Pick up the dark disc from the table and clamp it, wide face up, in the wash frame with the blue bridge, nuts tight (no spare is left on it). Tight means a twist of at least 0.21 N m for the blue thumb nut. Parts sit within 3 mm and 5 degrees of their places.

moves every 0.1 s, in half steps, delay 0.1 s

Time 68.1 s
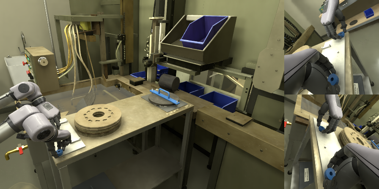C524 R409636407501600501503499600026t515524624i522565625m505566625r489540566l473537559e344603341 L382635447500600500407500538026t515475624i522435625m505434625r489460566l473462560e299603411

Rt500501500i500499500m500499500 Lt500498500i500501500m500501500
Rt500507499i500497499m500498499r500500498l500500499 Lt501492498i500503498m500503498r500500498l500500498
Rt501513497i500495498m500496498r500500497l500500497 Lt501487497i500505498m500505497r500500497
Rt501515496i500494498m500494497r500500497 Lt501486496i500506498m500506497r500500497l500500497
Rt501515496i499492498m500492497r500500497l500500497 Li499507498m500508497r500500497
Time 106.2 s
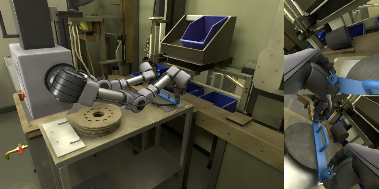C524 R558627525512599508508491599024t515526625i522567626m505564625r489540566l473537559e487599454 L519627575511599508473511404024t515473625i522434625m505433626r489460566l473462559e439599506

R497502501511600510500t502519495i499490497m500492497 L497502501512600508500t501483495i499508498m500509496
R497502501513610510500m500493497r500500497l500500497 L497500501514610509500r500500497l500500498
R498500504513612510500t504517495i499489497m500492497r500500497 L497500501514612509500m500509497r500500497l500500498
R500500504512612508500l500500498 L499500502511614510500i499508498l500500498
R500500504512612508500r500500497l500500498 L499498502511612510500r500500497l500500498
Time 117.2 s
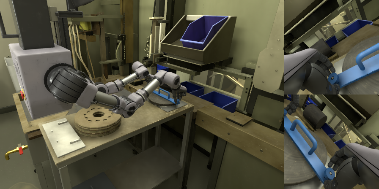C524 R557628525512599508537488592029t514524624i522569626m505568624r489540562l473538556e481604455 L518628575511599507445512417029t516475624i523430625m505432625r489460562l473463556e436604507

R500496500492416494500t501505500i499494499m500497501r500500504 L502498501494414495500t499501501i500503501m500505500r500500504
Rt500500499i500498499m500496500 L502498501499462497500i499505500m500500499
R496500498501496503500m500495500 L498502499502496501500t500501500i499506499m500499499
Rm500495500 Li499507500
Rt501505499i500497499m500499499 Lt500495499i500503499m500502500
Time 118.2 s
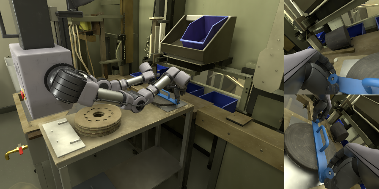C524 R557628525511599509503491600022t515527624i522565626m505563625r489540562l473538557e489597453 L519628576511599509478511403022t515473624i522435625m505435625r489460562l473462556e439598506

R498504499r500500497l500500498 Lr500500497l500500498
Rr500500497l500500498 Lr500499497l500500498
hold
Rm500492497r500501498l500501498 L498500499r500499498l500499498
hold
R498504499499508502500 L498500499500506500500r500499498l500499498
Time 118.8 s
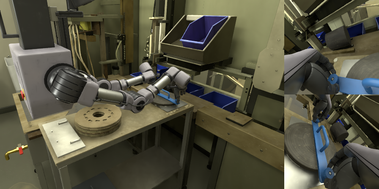C524 R557628525511599509503491600022t515527624i522565625m505563625r488541558l473538553e488598453 L519628576511599509478511403023t515473624i522435625m505435625r488459558l473462553e439598506

R498504499505544504500t502514496i499491497m500493497r500501499l500501498 L498500499503544503500t501491498i499507498
R498504499510584507500t502513497i499492498 L498502499507586508500t501492498i499506498r500499499l500499499
R498504499513608510500r500501499 L496502498514608509500t501491498m500504499r500499499
R500504500513614510500t502512497r500501499l500501499 L498500499514612509500i499507498l500499499
R499504502512612508500i499492498m500494498 L498500499512610508500t500490498i499508498m500505498
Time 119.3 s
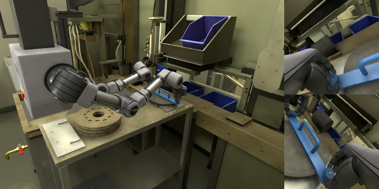C524 R558628525510599509561487579022t514527624i522565625m505563625r488542556l472540551e475607458 L519628575511599509425514435023t516473624i522435625m505435625r488457556l472461551e433606510

R499504502512608508500t502511497 L498500499512608508500m500506498
R499504502512612508500i499493498 L498500499512612508500
R499504502510602507500t502509499i500495499m500496499 L498500499509602509500t500492498i500506498m500504498
R499502502505564503500t501503500i500499500m500499500 L499500502505564504500t500497500i500501500m500501500
R499502502500512500500t500501500i500501500m500501500 L499500502500510500500t501500500i500499500m500499500
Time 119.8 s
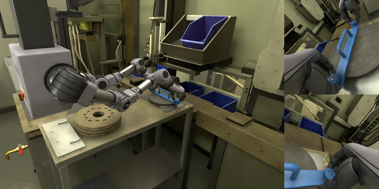C524 R558628525511599509599490496023t514525624i522565625m505563625r488543556l472540551e471599466 L519628575511599509403508523023t515473624i522436625m505435625r488457555l472460551e432596527

R497504501495454496500t501501500 L498502499493452497500i500499500
R499504502490412493500t501500500i500501500m500501500 L500502500488412492500t500500499i500499500m500498500
R499502497489394490500t500499500i500502500m500501500 L499502497486394491500t500501500i500499500
R501498498489390490500t500497500i500504500m500503500 L501500498488388492500t500503500i500498500m500497500
R500498500489390490500t500497499m500503499 L502500501488390492500t500502500i500498500m500497500
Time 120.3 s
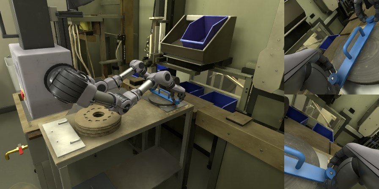C524 R557629525511599508584487553028t514524625i522568626m505566625r488543556l472540551e472607459 L518628575511599507408513463028t516475624i522432626m505432625r488457555l472460551e432606513

R499496502489388490500t501504500i500499500m500498500r500497510l501497509 L502500501491388491500t499498500i500501500m500502500r500503511l501502509
R500498500489388490500t501506500i500499500m500496500 L503500499491388491500t499495500i500501500m500505500
R501498498490396493500 L505498498491396491500
R501496498495440497500t500501500i500498500m500499500 L502498501495440496500t500496500m500501500
R499496502502492501500t500505499i500496499m500498499r500501500 L499498502502492501500t501497499i500503499m500503498
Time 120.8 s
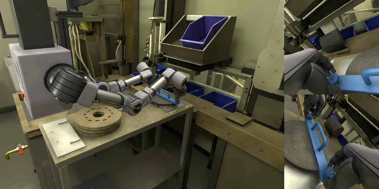C524 R558628525512599508503492600025t515526625i522568626m505565626r489540566l473537559e488597453 L519628575512599508477510403026t514474624i522432626m505433626r489460566l473462559e439599506

R496502500506546505500t500509497i500494498m500496498r500500497l500500498 L496502500506546505500t502492498i500505499m500505498r500500498l500500498
R497502501509588509500i500495499 L498502499509586509500t501492498r500500497
R497502501513608510500t502510498r500500497l500500497 L497502501511606510500t499495499m500504499r500500497l500500497
R498502504513612510500t503510498i500494499m500496499r500500497 L497500501514610509500t498494498r500500497
R498500504513612510500t504510498l500500498 L497500501514612509500t498493498i500504499m500505498r500500497l500500498
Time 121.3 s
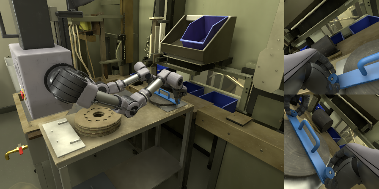C524 R557628524511599509559487579023t513528624i522567625m505564625r489540562l473537557e475607457 L519628575511599508427513433023t517473624i522434625m505434625r489460563l473462557e433606510

R498500504512612508500r500500497l500500498 L497500501513614510500t498492498r500500497l500500498
R500500504512610508500 L498498504511610510500t498491498i500504499m500506498r500500497l500500498
R500500504510604507500t503507499i500496499m500498499 L498498504510604507500t498493498i500503499m500505498
R502498505505562503500t502503500i500499500m500499500r500500501 L499498502503560503500t500498500i500501500m500502500r500500501l500500501
R500498504501514498500t501501500i500501500m500501500l500500501 L501498503498512499500t501500500i500499500m500499500
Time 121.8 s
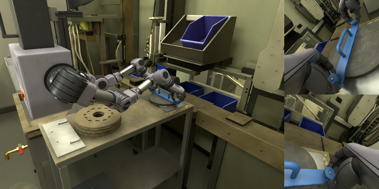C524 R557628525510599509599490497023t513527624i522566625m505564625r489540559l473537555e471599466 L518628575511599509403508523023t517472624i522434625m505434625r489460559l473462554e432596527

R500500500495460496500t501501500 L502500501495460496500t499501500m500499500
R500502500492424494500t501500500i500502500m500501500 L502500501492424494500i500499500m500498500
R501502498489408490500i500502500m500501500 L501502498488408492500t499500500
R500500500489404490500t500498499i500504500m500503500 L501502498488402492500t500501500i500498500m500498500
R500500500491406491500t500498499 L502502501490404493500t500502500
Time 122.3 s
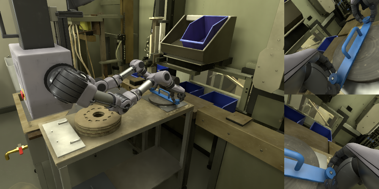C524 R557629525511599508587486548027t514525624i522569625m505566625r489540560l473537555e471607460 L518628575511599508405513470027t517474624i522432625m505432626r489460561l473462555e432606514

R502498501489412495500 L504500500489410495500t500501500
R504498502487442509500m500502500r500500503l500500502 L504500500488442508500t499501500i500499500m500498500r500500502l500500502
R505496503484476521500t501500501m500502500r500500504l500500503 L505498503484476521500i500499500r500500504l500500503
R505496504488496516500m500502500r500500504l500500503 L504498506489496519500t499501500i500499500r500500504
Rr500500503 Lt499501500i500499500r500500503l500500502
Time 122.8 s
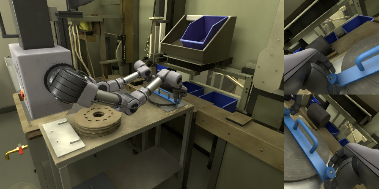C524 R558628525502600501552498586032t514523624i523571625m505570625r489540563l473537558e483599458 L519628576502600501433502426031t516476624i523430625m505429625r489460564l473462558e438598512

Rt501500500
R497504497499500502500
hold
Rl500500501
hold
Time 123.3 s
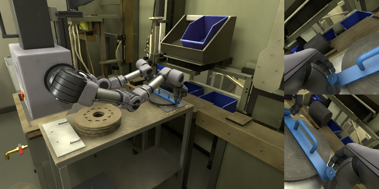C524 R557628525500600500552500586033t515523624i523571625m505571625r489540565l473537559e483598458 L519628576500600500433500426032t515477624i523429625m505429625r489460566l473462559e438598512

hold
hold
L500500500
hold
hold
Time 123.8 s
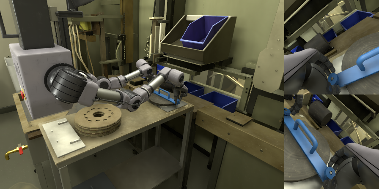C524 R557629525500600500552500586033t515523624i523571625m505571625r489540565l473537560e483598458 L519628575500600500433500426032t515477624i523429625m505429625r489460566l473462559e438598512

R499498502
Rt500502500i500498500m500499500 L502502501t500499500i500501500m500502500
Rt500505500i500495500m500495500 Lt500496500i500505500m500505500
Ri500495500 Lm500505500
Rt500501500i499495500m500495500 Lt500496500i500505500m500506500
R499500502t500499500i499494500m500495500 Lt500501500m500506500
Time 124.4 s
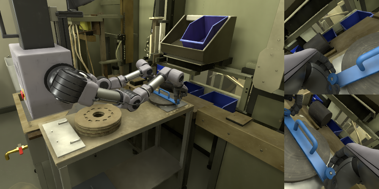C524 R557628525500600500552500586026t515526625i522567626m505566625r489540565l473537560e483598458 L519628575500600500433500426026t515474624i522433625m505433626r489460566l473462559e438598512

Ri500499500m500495500 Lt500490498i500505499m500505498r500500499l500500499
Rt501509498i500497499m500498499l500500499 Lt502478493i499510497m500509495r500500497l500500497
Rt502522494i499492497m500494497r500500498l500500498 Lt503468488i499514495m500513493
Rt503529490i499487495m500489494r500500497l500500497 Lr500500497l500500498
Rt503522493i499489496m500491495r500500497 Li499515495m500515494r500500497l500500498
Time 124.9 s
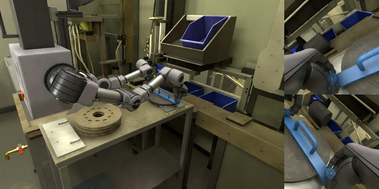C524 R557628525500600500552500586022t514527624i522565625m505564625r489540564l473537558e483598458 L519629575500600500433500426022t515472624i522435625m505435625r489460563l473462556e438598512

Rt503522493i499488497m500490496r500500497l500500497 Ll500500498
R500500500500502500500t503523493i499488497r500500497 L500498500500502500500r500500497l500500498
R500500500500506500500m500489496l500500498 L500498500500504500500
R500500500500510500500t504524492i499487496r500501497l500501498 L499500502500508500500r500499497l500499498
R500500500500512500500t504525492m500488495l500501498 L499500502500512500500
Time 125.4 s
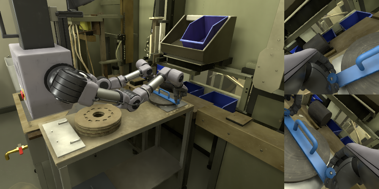C524 R557628525500600500554500584022t514528624i522565625m505564625r489540560l473537555e482599458 L519629575500600500431500428021t515472624i522435625m505435625r489460559l473462554e438598513

R502500501500518500500t505526491i499486496m500487495r500501497l500501498 L499498502500518500500
R502500501500522500500t505529489i499484495m500486494r500501498l500501498 L499498502500522500500r500499499l500499498
R500500500500526500500t506531488 L499500502500524500500
R500500500500528500500r500501499l500501499 L499500502500526500500
R500500500500530500500t508531488m500485493r500501499l500501499 L499498502500530500500r500499499l500499500
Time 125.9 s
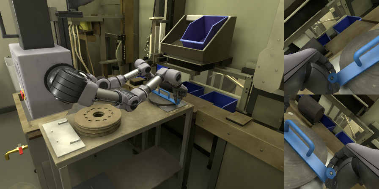C524 R557628525500600500569500573022t511528624i522564625m505564625r488542556l473539552e479600460 L519629576500600500419500442021t517472624i522435625m505436625r488458556l472461551e436599515

R502500501500528500500 L500498500500530500500
R502500501498526499500 L500500500498526499500
R500500500498524499500t510531488 L500498500498524499500
R500500500500524500500 L501498498500524500500t498471489i499516494m500512494
R499500502500520500500 L503498499500522500500
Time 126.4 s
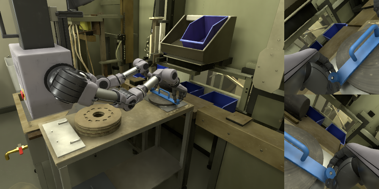C524 R557628525500600500584500555021t511528624i522564626m505563624r488543556l472540551e477599462 L518629576500600500407500463020t519471624i522435625m505437625r488457556l472460551e435598519

R499500502500516500500 L503498499500516500500
R499500502500512500500t511531488i499484494m500487495 L501498498498510499500t497472489
L501498498498506499500
L501498498500504500500
hold
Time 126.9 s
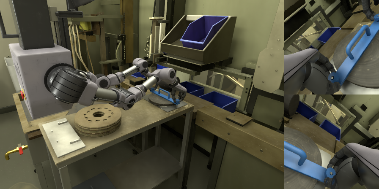C524 R557628525500600500589500546021t515528624i522564625m505564625r488543556l472540551e476599463 L519629576500600500404500472020t519471624i522435625m505437625r488457556l472460551e435597521

Lt496472489m500512495
Rt505524492i499489496m500489495 Lt498478493i499512496m500509496
R500500500500502500500t501508498i500496499m500496499 Lt499492498i500504499m500503499
Rt500499500i500501500m500501500 Lt501500500i500499500m500500499
Lt501500500m500499500
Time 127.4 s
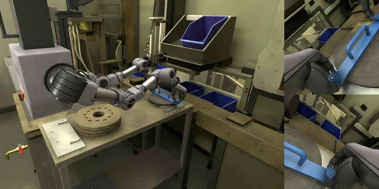C524 R557628525500600500589500545023t515527624i522564625m505565625r488543556l472540551e476599463 L519628576500600500404500472022t518472624i522434625m505436625r488457556l472460551e435597521

Rt501500500i500501500 Lt500501500
Rt501500500m500501500 L500500500i500499500m500499500
Rt501498500i500503500m500503500 Lt500502499i500497500m500498499
Rt500495500i501507500m500507500r500499503l500499502 Lt499505499i500495500m500494499r500501503l500501502
Rm500505500r500499505l501498505 Lt497505500m500493500r500502506l500501504
Rt499498500i500503500r500499505l501498505 Lt497502501i500498500m500496501r500502508l500501504
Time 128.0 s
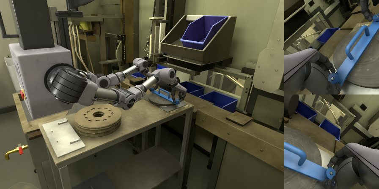C524 R557628525500600500589500545033t516522624i523571625m505571625r488542557l472539552e476599463 L519628576500600500404500473032t518477623i523429625m505431624r488458557l472460552e435597521

Rr500499506l500499505 Ll500501505
Rt500501500r500499505l500500504 Lr500500504
Rt500501500r500499504 Ll500501503
Ll500501502
Rl500500501 Lr500500501
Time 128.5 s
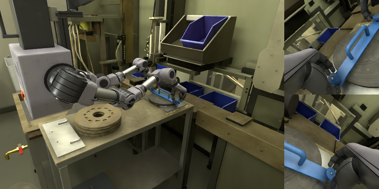C524 R557628525500600500589500545035t515522624i523572625m505572625r489540565l473538559e476599463 L519628576500600500404500473035t516478625i523428625m505428625r489460565l473462559e435597521

R500500500500494500500 L500500500500494500500
R500500500500468500500 L501500498500470500500
R501500498500442500500 L503502497500442500500
R504498495500428500500 L504502495500426500500
R503498497500428500500 L503500497500428500500
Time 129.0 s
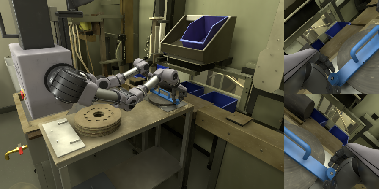C524 R557629525500600499568500573035t515522624i523572625m505572625r489540566l473538560e480599460 L519629575500600499419500441035t516478625i523428625m505428625r489460566l473462559e437598515

R502498501503454499500 L503498499503454499500
R499498502503484499500
hold
Rt500502500i500498500m500499500 Lt499498500i500501500m500502500
Rt500505500i499495500m500495500 Lt499495500i500504500m500505500
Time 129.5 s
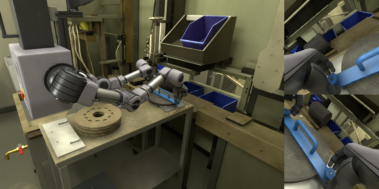C524 R557628525501600500552499585034t515522624i523572625m505572625r489540566l473538560e483598458 L519628575500600501432501426034t515478625i523428625m505428625r489460566l473462559e438598512

Rt500505500i499495500 Lt500495500m500505500
Rt500505500i499494500m500495500 Lt500495500i500504500m500505500
Rt500499500i499494500m500495500 Lt500500499i500504500m500505500
Ri500497500m500495500 Lt500501500i500504500m500501500
Ri500500499m500495500 Li500504500
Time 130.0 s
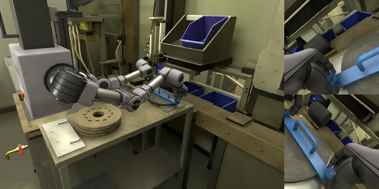C524 R557628525501600500552499585026t515524625i522565626m505564625r489540566l473538560e483598458 L519628575500600501432501426026t515475624i522435625m505434626r489460566l473462559e438598512

R501500498499502502500t501509498i500495499m500498499 Li500505500m500499499
R501500498499504502500t501520495i499490497m500493496r500500498l500500498 L498502499499504502500t501493499i500502500m500504499
R501500498500508500500t502524493i499487496m500490495r500500497 L497502501499508502500t501484496i499507498m500509497r500500497l500500498
R500500500500512500500i499487496r500500497l500500497 L497500501500512500500t502477493i499511496m500512496
R500500500500518500500r500500497 L497500501500518500500t502477492i499512495m500512495r500500497l500500497
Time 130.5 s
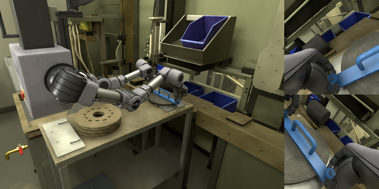C524 R557628525500600500557500582022t514527624i522564625m505563625r489540563l473538557e482599458 L519628575500600500429500430022t516473624i522436626m505435625r489460564l473462558e438598513

R500500500500522500500r500500497l500500498 L499500502500522500500t502475491i499514495m500513495r500500497
R501500498500526500500t504525492i499486496m500489496l500500498 L499500502500526500500t501473490i499515495m500514494l500500498
R501500498498528499500t506528490i499485495m500488495r500501497l500500498 L499500502500528500500t500472489i499516494m500514494r500500497l500500498
R501500498498530499500t507531489i499483494m500486494l500500498 L498500504500530500500r500499497l500500498
R501500498500528500500t508531489r500501497l500501498 L498500504500528500500t498472489l500499498
